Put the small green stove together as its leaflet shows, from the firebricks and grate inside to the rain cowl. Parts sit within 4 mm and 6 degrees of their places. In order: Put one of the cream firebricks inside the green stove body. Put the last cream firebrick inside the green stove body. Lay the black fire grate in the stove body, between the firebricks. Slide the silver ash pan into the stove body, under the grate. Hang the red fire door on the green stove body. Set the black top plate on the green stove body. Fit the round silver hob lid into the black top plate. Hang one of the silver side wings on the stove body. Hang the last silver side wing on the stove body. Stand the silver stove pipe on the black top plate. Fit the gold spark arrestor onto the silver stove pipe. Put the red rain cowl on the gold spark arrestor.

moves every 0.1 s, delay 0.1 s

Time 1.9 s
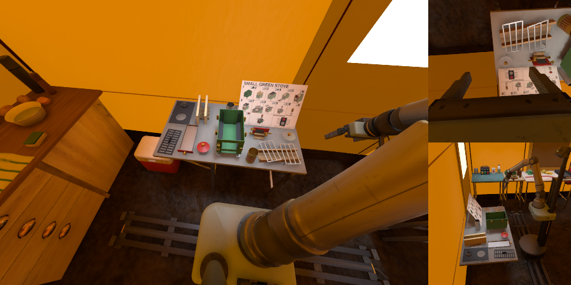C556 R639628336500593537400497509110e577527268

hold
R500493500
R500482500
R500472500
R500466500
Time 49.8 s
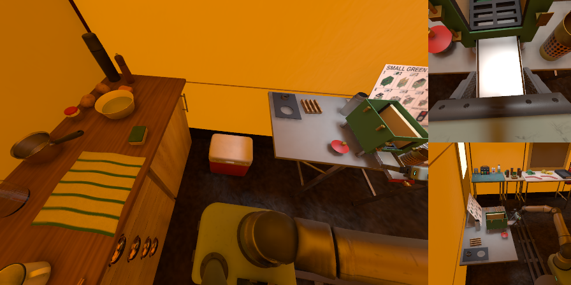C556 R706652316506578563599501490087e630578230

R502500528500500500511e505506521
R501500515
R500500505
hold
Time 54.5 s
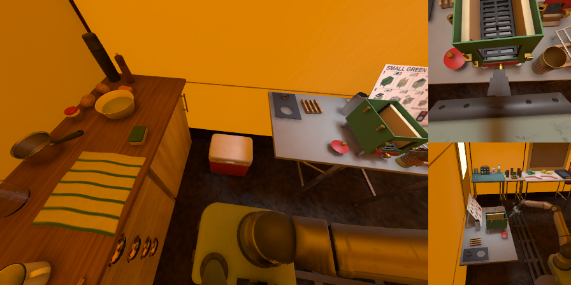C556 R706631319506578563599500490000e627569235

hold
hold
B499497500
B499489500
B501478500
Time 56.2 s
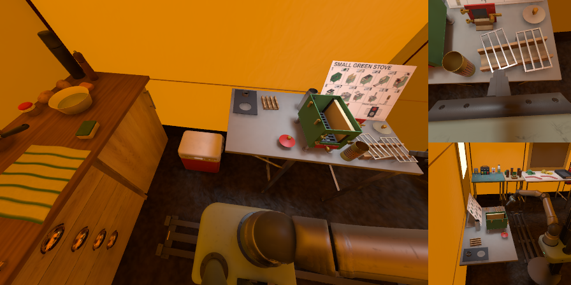C556 R706631319506578563599500490000e627569235

B500477500
B501488500
hold
hold
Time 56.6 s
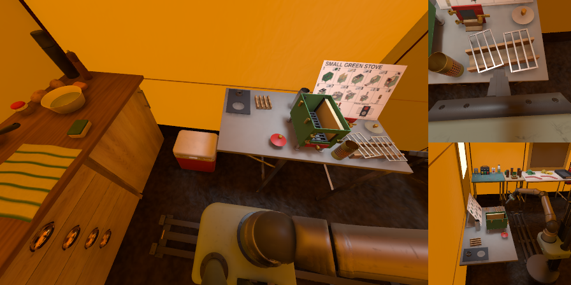C556 R706631319506578563599500490000e627569235

hold
hold
hold
R497503512
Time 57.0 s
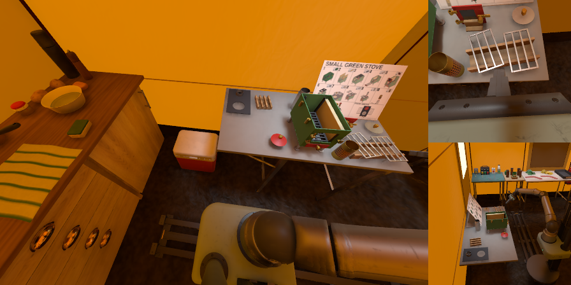C556 R706631319506578563599500490000e627569235

R495506525499501500515
R492509535498501500500
R491509540498501500525
R490509544498501500500
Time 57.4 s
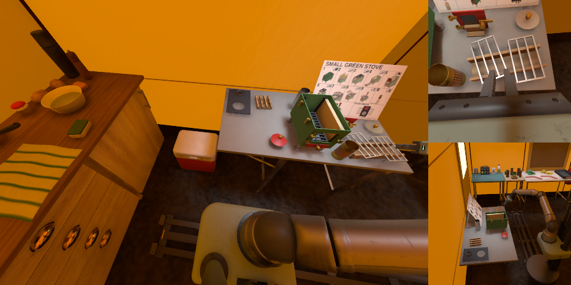C556 R704634331507579561599500489029e628569241

R489508544497501500510
R488507544497501500500
R488507544498501500500
R489508542498502500500
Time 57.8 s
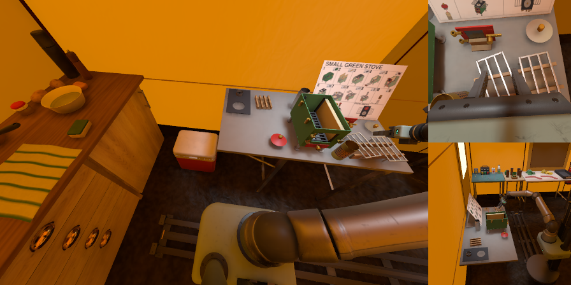C556 R699637348507581558599500487044e628570256

R490509539
R493510531499501500500
R496511521499501500500
R498506512
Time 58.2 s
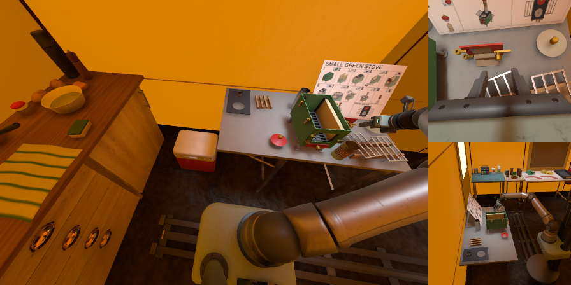C556 R695642366508583556599500485044e627574270

hold
R500500499
hold
R500502501
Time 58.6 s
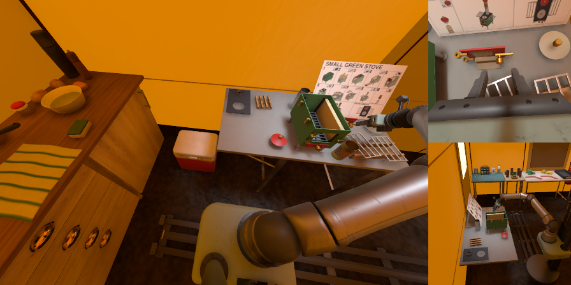C556 R695643368508583556599500485044e627575273

R501510506500501500500
R501520512500502500500
R501526516501502500500
R502526518
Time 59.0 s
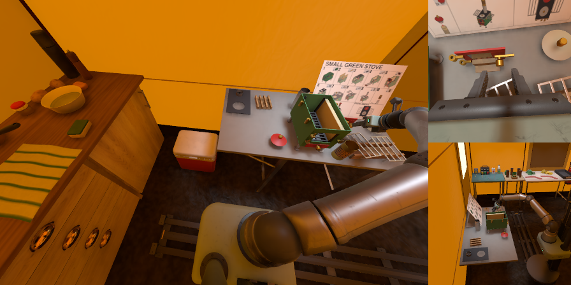C556 R695649372509583556599500483044e628578275

R503523515
R502518512
R501512509500500500500
R501508506
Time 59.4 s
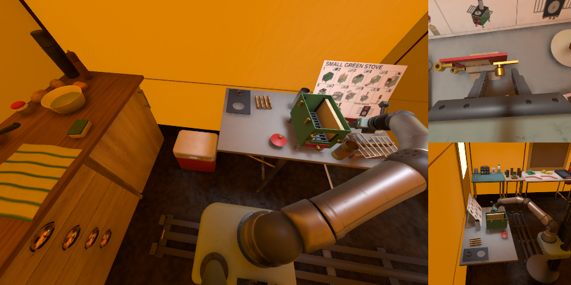C556 R696658377510582556598500483044e629587282

R501504503
R500501501
hold
R500500500500500500460
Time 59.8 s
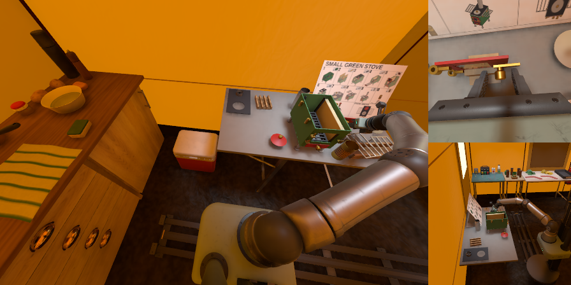C556 R696660379509582556599500483044e629590284

R500500500500500500460
R500500500500500500464
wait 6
R499500500
hold
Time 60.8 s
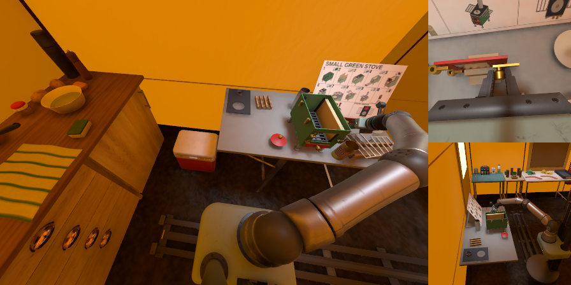C556 R696660379509582556599500483019e629590284

hold
R500485500
R500470499
R500462491
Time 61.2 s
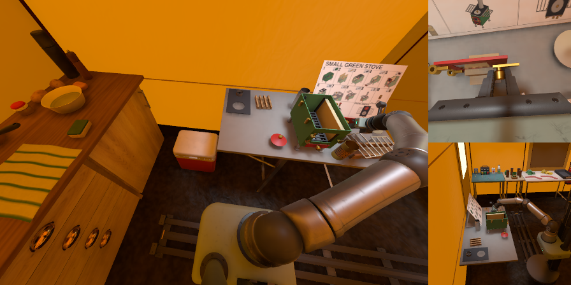C556 R696658379509583556599500483019e628589284

R500464480e500475478
R499466467500499500500
R497470457
R495473453500499501500
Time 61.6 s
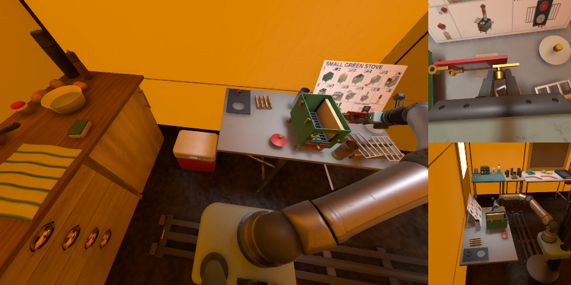C556 R696642371510583555599500483019e627577275

R492475452
R489478453500499501500
R485479453500498501500
R480481454
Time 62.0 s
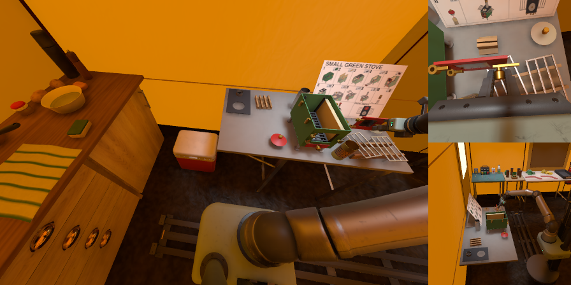C556 R692631350509583555599500484019e623562257

R476483455500499500500
R469487459
R463490464500499501500e472475464
R456495471500498501500e470477469
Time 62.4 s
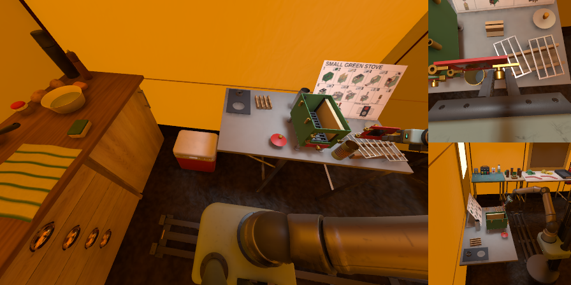C556 R681624330508583555599499486019e612549240

R452500479
R448505491
R448508500500499501500
R450511509500498501500
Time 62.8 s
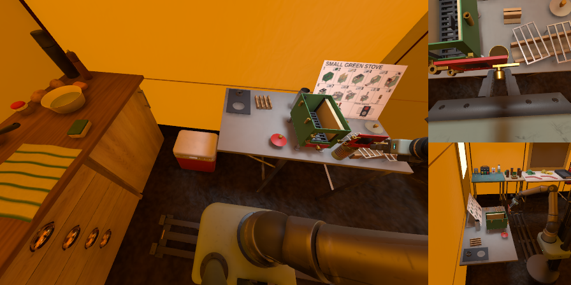C556 R660624321508583555599499487019e598538230

R455512515
R466511518
R477509517
R489505510
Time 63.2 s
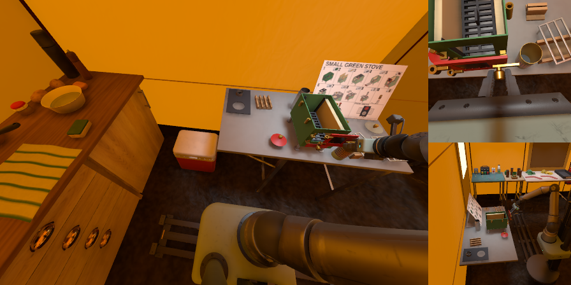C556 R643629326506583555599500489019e591533233

R497500503
R500499500501499500500
R500499500
hold
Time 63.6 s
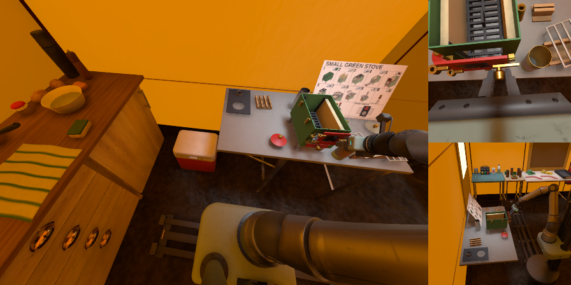C556 R638631330506583555599500490019e592533235

R500499501500500501500
R502501507
R503503513499500500500
R502503515
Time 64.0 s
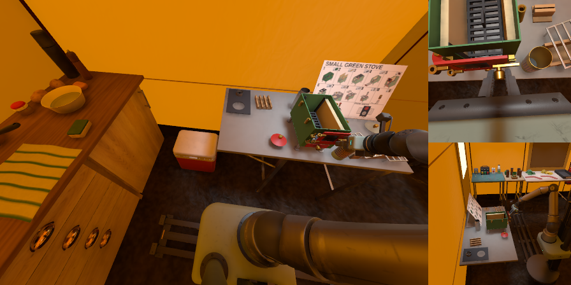C556 R638631330505583555599500490019e593533236

R501502512
R501504506
R500507502
R500508500
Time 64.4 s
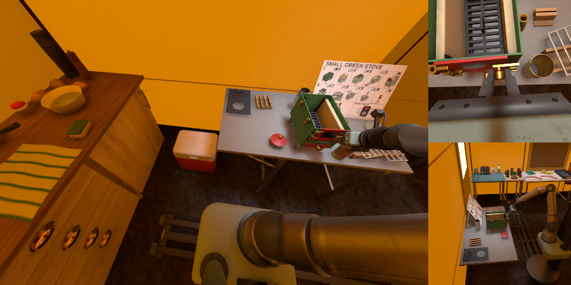C556 R639633336506584554599500490019e595534241

R500508500
R500508500
R500507500
R500504500
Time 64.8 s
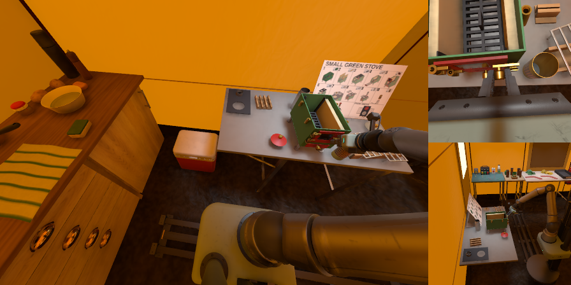C556 R639637336506584554599500490019e597536241

hold
hold
hold
R500500500500500500510
R500499500500500500503
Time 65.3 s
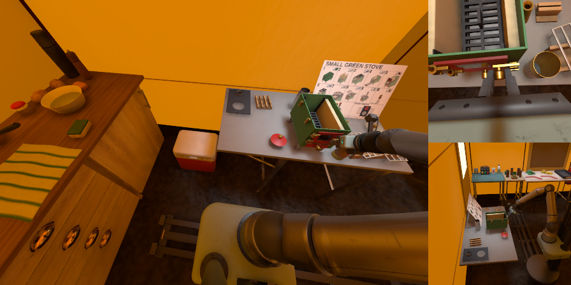C556 R639638336506584554599500490019e598536241

hold
hold
hold
hold
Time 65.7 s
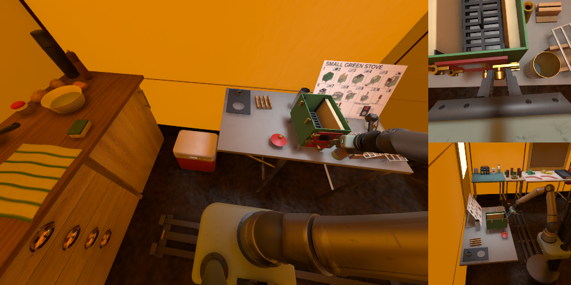C556 R639638336506584554600500490022e598536242

hold
R499490490
R496478481500501500500
R488470483500503501500
R479467493500504503500
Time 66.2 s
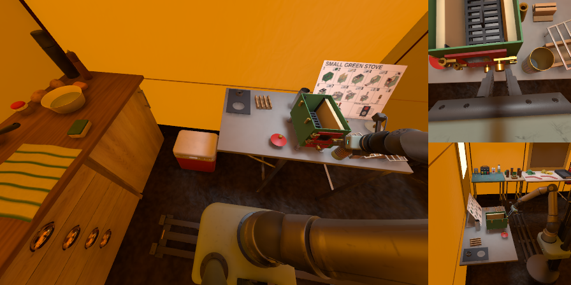C556 R638631331506584554599500489022e593533238

R472464504499506504500
R466465513499508505504
R463469522499509506500
R464474527499509507508
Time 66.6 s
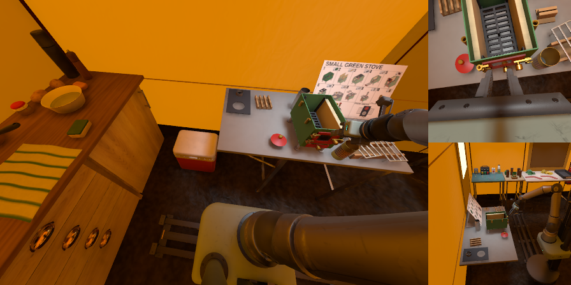C556 R625616334507585553597506478026e574524239

R464481533499510507500
R465487537499511507508e483496521
R466494540499511507500e505501513
R469499542499511507507e521505511
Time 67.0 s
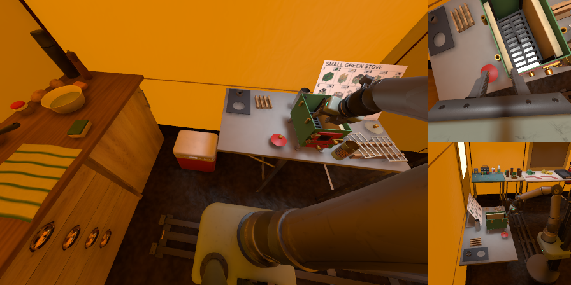C556 R611608347506586551592515464042e560520250

R470504543499512507500e528507516
R471508542500512507508e528509523
R472511542500512507500e524510529
R473512542499513507508e516511536
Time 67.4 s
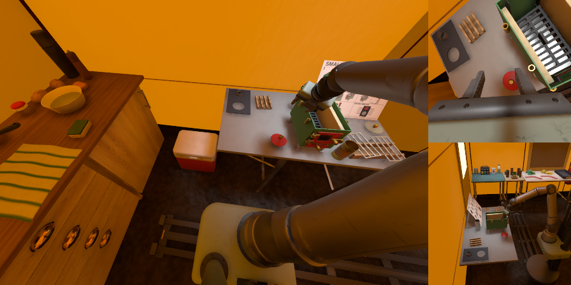C556 R596611369506588548581524447057e571523258

R473515543499513507500
R472517542499513507506
R472518542499514507500
R473519542499514507500
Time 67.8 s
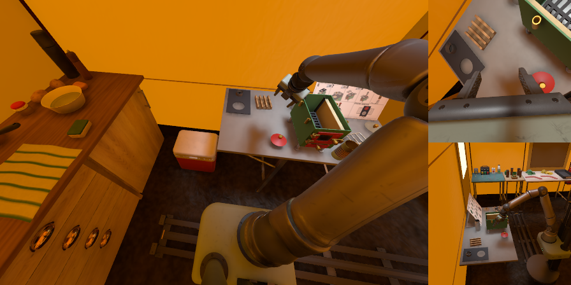C556 R584618388505589545566531431071e576529276

R473520542499514507500
R473521541499515507500
R473522541499515507500e492524543
R474523540499515507500e491527542
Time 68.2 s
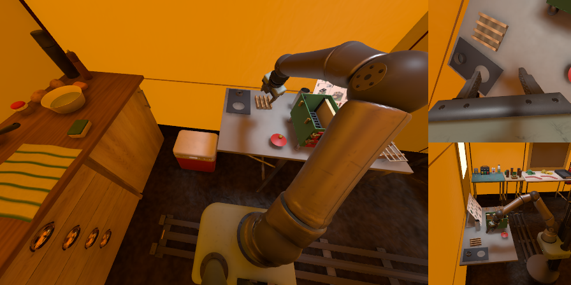C556 R572627406505591542545535418071e574537296

R474524540499515507500e487529541
R473523540499515507500e483532540
R474524539499516506500e481535539
R474525538499516506500
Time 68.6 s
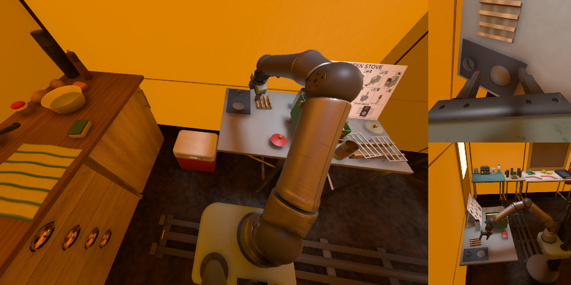C556 R561638424505592538520536409071e569551315

R474526538499516506500
R475526537499515506500
R480523530500513505500
R486519522500510504500
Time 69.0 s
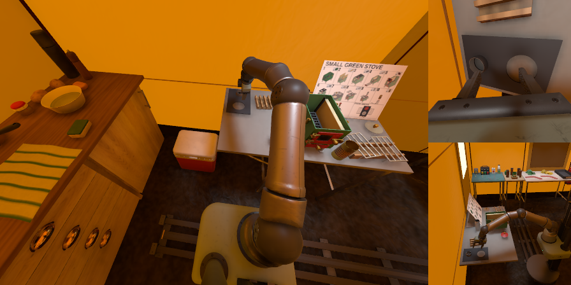C556 R551648439505594535497535406071e558570332

R493511512500506502500
R498504504
hold
hold
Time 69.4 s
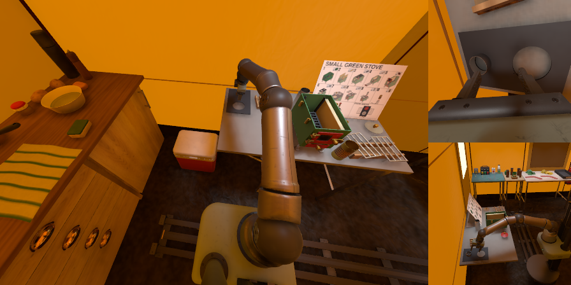C556 R547653445506594534486534407071e553581337

R501512504501500501500
R502523508
R502525508500500501500
R501518506
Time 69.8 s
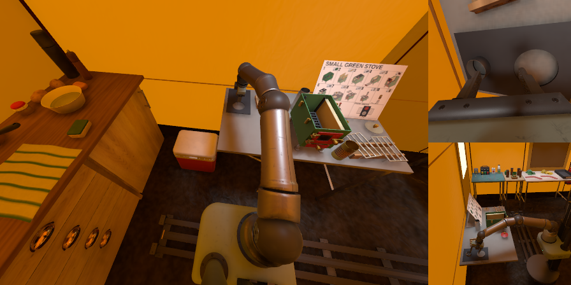C556 R548659447505594534486535407071e553585338

R500512503
R499508499
R499504492498500500500
R498504485494500501500
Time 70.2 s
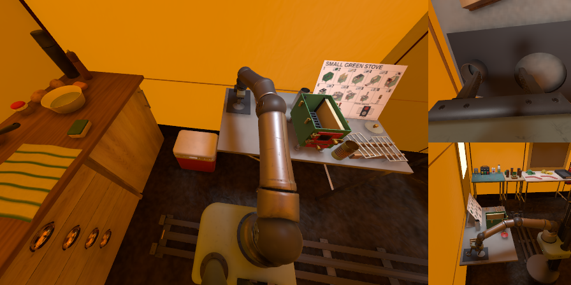C556 R548664448504594535486535407071e553590340

R497505479491500501500
R497506477490500501500
R496506476490500502500
R496506476490500502497
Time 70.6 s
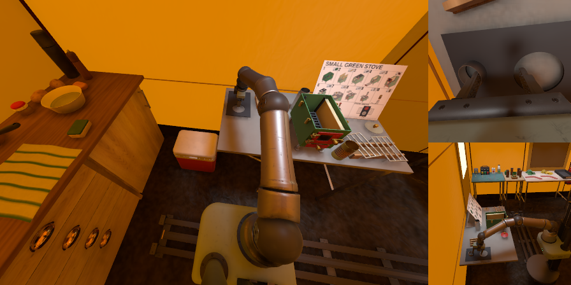C556 R547665441503597524485524404072e554587339

R496506476490499501500
R497506475489499501500
R497506476489500501500
R497506476490500501500e505499499
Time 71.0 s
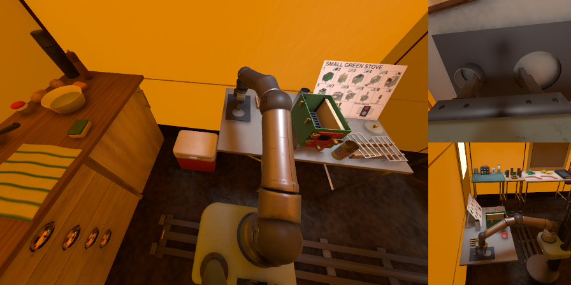C556 R545666433501599513486513402070e555584338

R497504477491500501500
R497504479491500501497
R497504487494500501500
hold
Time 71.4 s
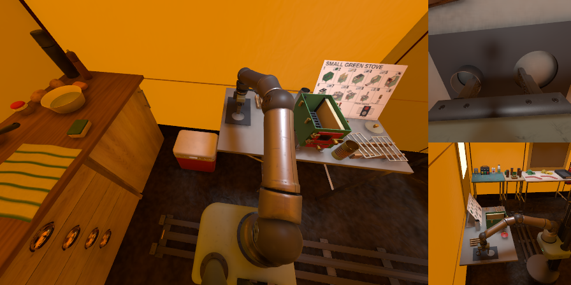C556 R544667424499600500485500401068e556583338

hold
hold
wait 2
R500502500498499500500
R500503501498499500460
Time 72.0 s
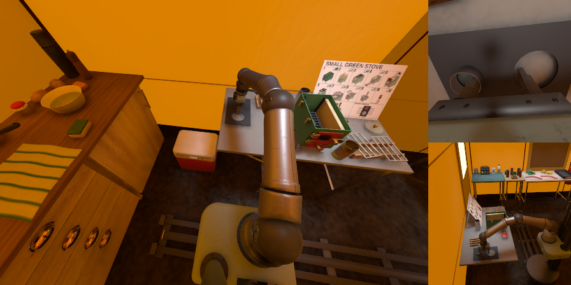C556 R544668423499600499485499401068e556583338

R500502501499500500460
R500501499499500500460
R500501500499500500490
R500501500499500500490
R500501500499500500490
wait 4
R500488500
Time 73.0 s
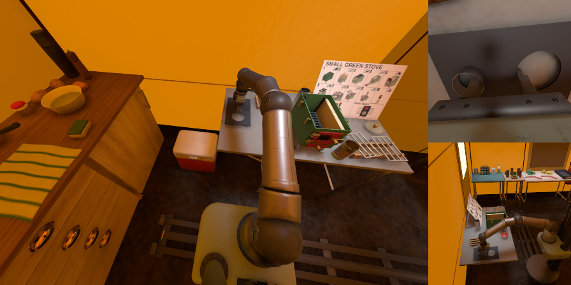C556 R544668424499600498486498401058e556586339

R501474499
R505461494
R511456487
R519458479
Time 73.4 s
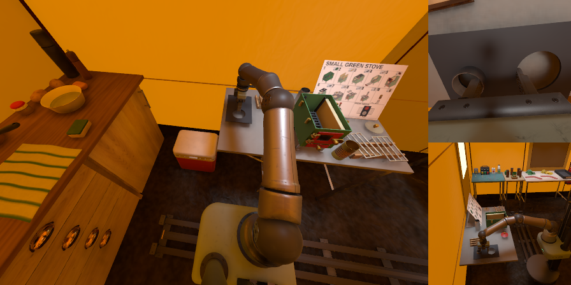C556 R545660422499600497486497401058e556580336

R525461474500499500500
R528463473e522463474
R528463473
R529463474
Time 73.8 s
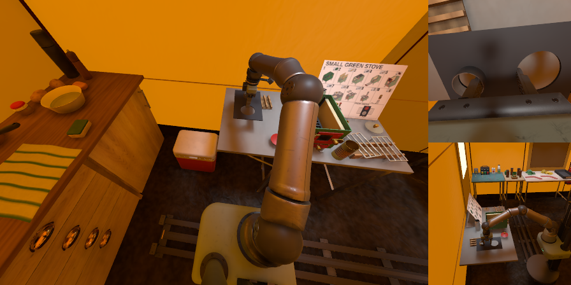C556 R555644412499600498487498401058e564563326

R529463474
R530465474
R531465474500499500500
R532467475
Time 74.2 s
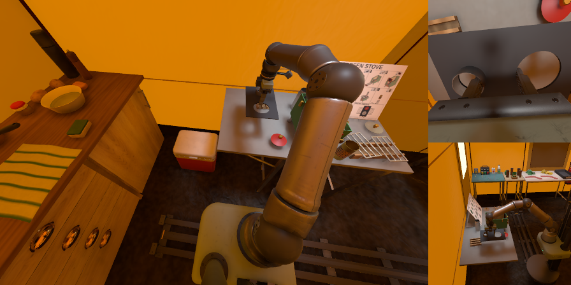C556 R568629400499600498487498401058e570550313

R533468474
R534471473499500500500e511484475
R535474472
R537478471
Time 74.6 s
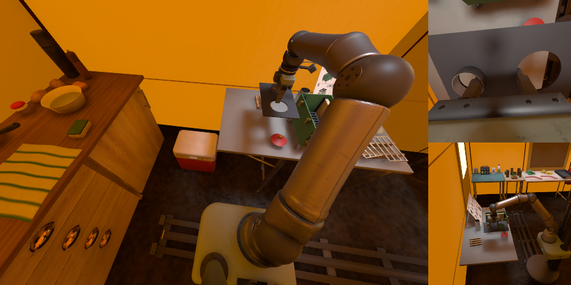C556 R582616389499600498489498401058e574541301

R537482470500500500500
R538488470
R539494469
R538501469499500499500
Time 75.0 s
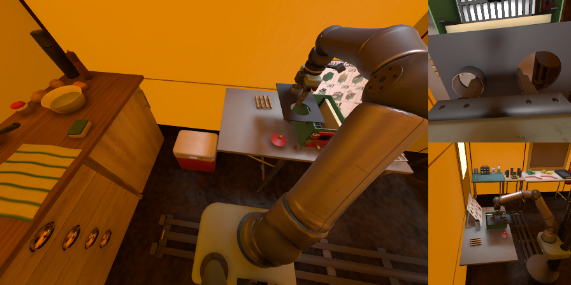C556 R599610375499600498489498401058e577535290

R535507472499499499500e511497484
R529509480
R522508487
R511504494
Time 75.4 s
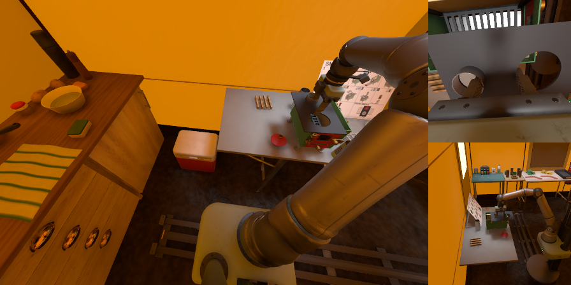C556 R614614364500600498490498401058e581534283

hold
R499496500500500500500
hold
hold
